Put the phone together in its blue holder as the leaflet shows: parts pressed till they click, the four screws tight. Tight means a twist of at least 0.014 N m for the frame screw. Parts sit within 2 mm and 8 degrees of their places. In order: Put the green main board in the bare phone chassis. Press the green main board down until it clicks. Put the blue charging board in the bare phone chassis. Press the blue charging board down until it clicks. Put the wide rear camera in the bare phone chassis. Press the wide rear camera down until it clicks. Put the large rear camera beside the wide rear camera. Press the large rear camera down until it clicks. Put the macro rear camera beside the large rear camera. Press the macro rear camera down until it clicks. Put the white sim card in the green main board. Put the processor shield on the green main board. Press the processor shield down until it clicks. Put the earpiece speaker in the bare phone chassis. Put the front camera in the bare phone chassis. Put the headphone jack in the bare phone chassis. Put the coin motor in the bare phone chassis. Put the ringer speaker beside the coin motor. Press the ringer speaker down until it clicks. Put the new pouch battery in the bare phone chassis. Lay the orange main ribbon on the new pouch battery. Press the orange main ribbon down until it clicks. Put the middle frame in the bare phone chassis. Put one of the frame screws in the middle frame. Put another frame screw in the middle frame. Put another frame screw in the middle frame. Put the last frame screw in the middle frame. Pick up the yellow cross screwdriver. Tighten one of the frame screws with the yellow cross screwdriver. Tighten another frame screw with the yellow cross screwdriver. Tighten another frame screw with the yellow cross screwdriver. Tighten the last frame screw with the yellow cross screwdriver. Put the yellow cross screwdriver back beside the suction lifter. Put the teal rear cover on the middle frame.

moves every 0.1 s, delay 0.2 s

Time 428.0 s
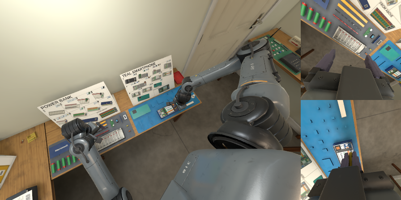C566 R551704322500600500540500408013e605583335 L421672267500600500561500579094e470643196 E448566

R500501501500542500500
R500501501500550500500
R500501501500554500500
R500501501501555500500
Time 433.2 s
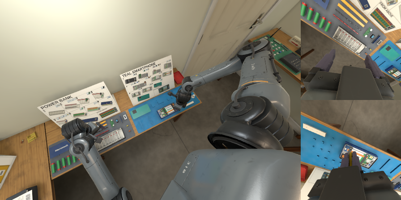C567 R551704322500600500482500402013e606583334 L421672267500600500561500579094e470643196 E448566

R500500499500479500500
R500501500500496500500
R500502501
R500503500
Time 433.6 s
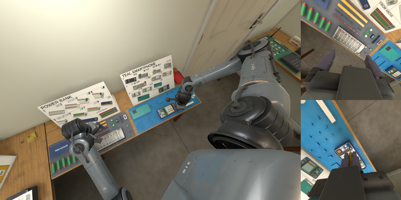C567 R551704322500600500508500400013e605583334 L421672267500600500561500579094e470643196 E448566

hold
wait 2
R500501499500502500500
hold
R500501499499499500500
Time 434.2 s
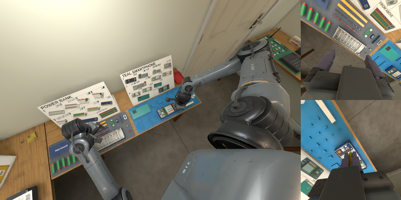C566 R551704322500600500507500400013e605583334 L421672267500600500561500579094e470643196 E448566

R501501499499497500500
R501501498500500500500
R501501498500503500500
R501501498499500500500
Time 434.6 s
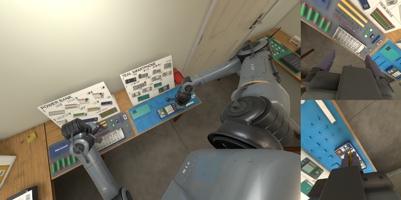C566 R551704322500600500508500400013e605583334 L421672267500600500561500579094e470643196 E448566

R501501498499497500500
R500501499500499499500
R500501499500503499500
R500501500500502500500
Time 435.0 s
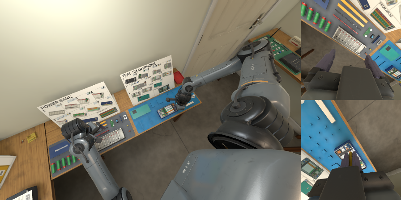C566 R551704322500600500508500400013e605583334 L421672267500600500561500579094e470643196 E448566

R500500501
R500500501500499500500
hold
hold
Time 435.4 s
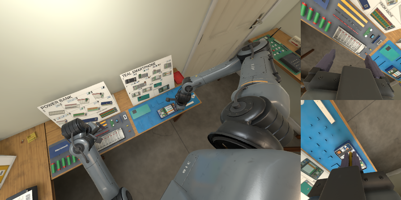C566 R551704322500600500507500400013e605583334 L421672267500600500561500579094e470643196 E448566

R500500500500500500500
R500500500500502500500
R500500501500514500500
R500500501500528500500
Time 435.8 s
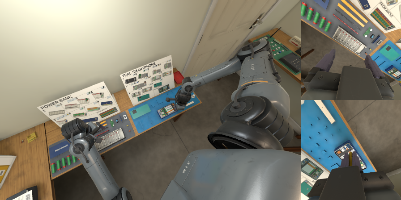C567 R551704322500600500506500400013e605583334 L421672267500600500561500579094e470643196 E448566

R500500501500541500500
R500500501501551500500
R500500501501555500500
R500500501501555500500
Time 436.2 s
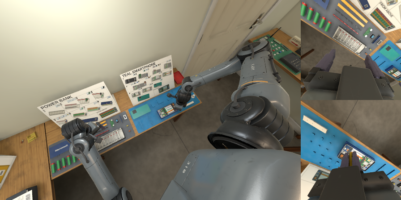C567 R551704322500600500440500420013e606583334 L421672267500600500561500579094e470643196 E448566

R500500501500555500500
R500500501500555500500
R500501500501555500500e498500501
R500501500501555500500
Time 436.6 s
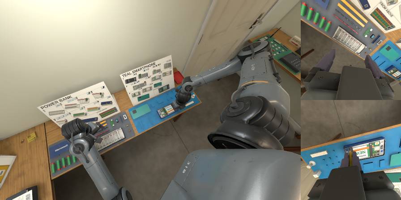C567 R551704322500600499402500480013e606584334 L421672267500600500561500579094e470643196 E448566

R500501501500555500500
R500501501500555500500
R500501500500556500500
R500501500501556500500
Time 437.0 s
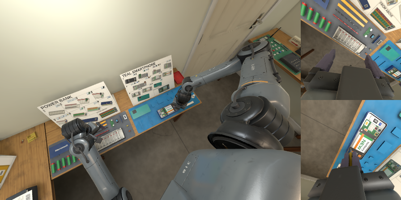C567 R551705322500600500427500568013e606583334 L421672267500600500561500579094e470643196 E448566

R500501500501555500500
R500501500500555500500
R500501500500556500500
R500501500500555500500
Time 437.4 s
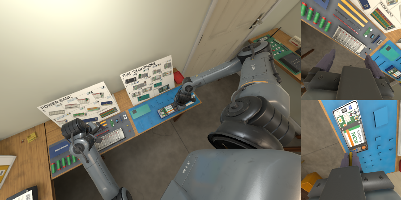C567 R552705322500600500492500600013e606584334 L421672267500600500561500579094e470643196 E448566

R500501500500555500500
R500501500500555500500
R500501500501555500500
R500501500501554500500
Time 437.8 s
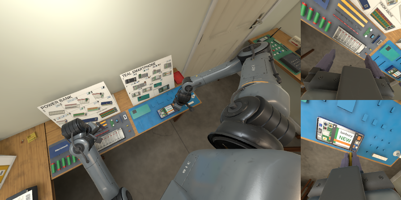C567 R551705322500600500569500572013e606584333 L421672267500600500561500579094e470643196 E448566

R500501500500549500500
R500501500500539500500
R500500500500520500500
R500500500500503500500
